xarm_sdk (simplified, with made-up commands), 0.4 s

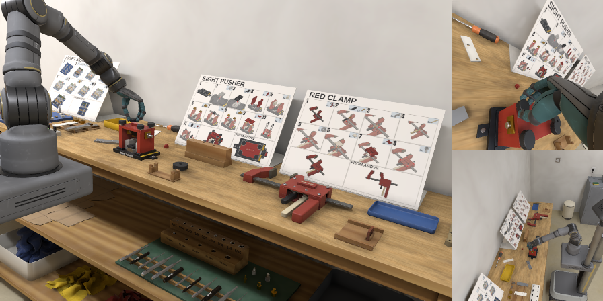R 498 101 116, 0 0 -100, 76 -65 0, 15, tips 10 25 104, 22 51 105, 4 53 105. Base. Camera -444 -924 422, 80 53 -28, 57 -82 7
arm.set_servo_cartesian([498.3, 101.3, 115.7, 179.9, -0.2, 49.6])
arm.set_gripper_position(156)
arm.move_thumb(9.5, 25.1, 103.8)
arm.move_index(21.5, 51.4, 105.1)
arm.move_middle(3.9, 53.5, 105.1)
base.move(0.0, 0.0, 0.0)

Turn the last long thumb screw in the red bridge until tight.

arm.set_servo_cartesian([498.1, 100.6, 115.4, 179.9, -0.2, 40.8])
arm.set_gripper_position(2)
arm.move_thumb(17.5, 52.1, 91.8)
arm.move_index(18.1, 38.3, 100.1)
arm.move_middle(4.9, 39.5, 98.1)
base.move(0.0, -0.1, 0.0)
